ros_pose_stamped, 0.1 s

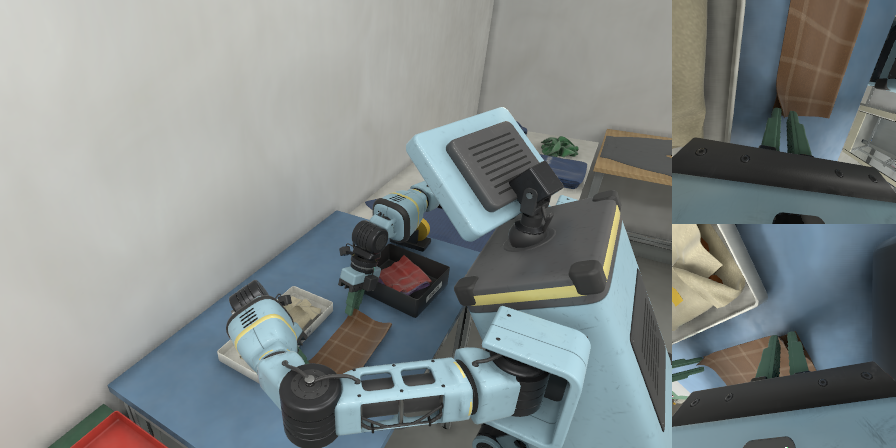R 501 50 28, 7 29 -95, -18 -94 -30, 12. L 495 277 26, -46 -21 -86, -88 0 47, 10. Base. Camera 37 838 821, 47 -72 -50, -84 -54 -1
right_pose: {position: {x: 0.5010, y: 0.0504, z: 0.0284}, orientation: {x: -0.984, y: 0.095, z: -0.019, w: 0.150}}
right_gripper: {position: 0.0124}
left_pose: {position: {x: 0.4951, y: 0.2771, z: 0.0263}, orientation: {x: 0.699, y: -0.666, z: -0.097, w: 0.241}}
left_gripper: {position: 0.0101}
base: {forward: 0.0000, left: 0.0000, turn_left: 0.000}

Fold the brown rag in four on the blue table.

right_pose: {position: {x: 0.5012, y: 0.0499, z: 0.0299}, orientation: {x: -0.984, y: 0.095, z: -0.019, w: 0.149}}
right_gripper: {position: 0.0159}
left_pose: {position: {x: 0.4949, y: 0.2769, z: 0.0269}, orientation: {x: 0.698, y: -0.667, z: -0.099, w: 0.242}}
left_gripper: {position: 0.0147}
